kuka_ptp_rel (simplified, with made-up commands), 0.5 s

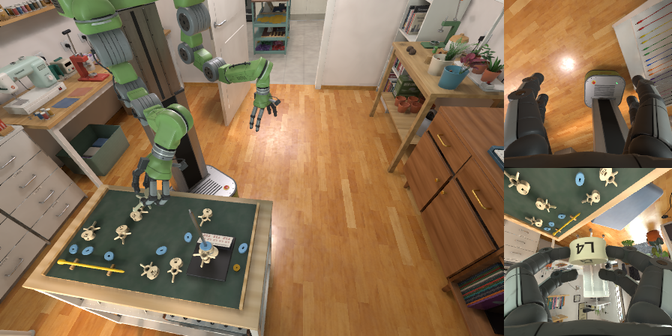R joints 12 9 68 38 11 -139 35, 529 -461 343, -13 -63 -77, 98 -19 -1, 43, tips 18 -29 131, 18 30 131, -18 23 129, -18 -23 129. L joints 0 -27 85 51 55 -142 145, 469 195 221, 0 0 -100, 0 -100 0, 126, tips 18 74 147, 18 -74 147, -18 -74 147, -18 74 147. Torso joints 764. Base. Camera 1051 -551 877, -47 51 -72, 77 63 -6

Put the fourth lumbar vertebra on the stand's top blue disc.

R: PTP_REL {A1 -3.72, A2 21.27, A3 -14.24, A4 -6.90, A5 -5.84, A6 16.32, A7 -22.65}
R: GRIP(28.0)
L: PTP_REL {A1 -0.01, A2 -0.08, A3 0.03, A4 0.07, A5 0.01, A6 -0.02, A7 0.03}
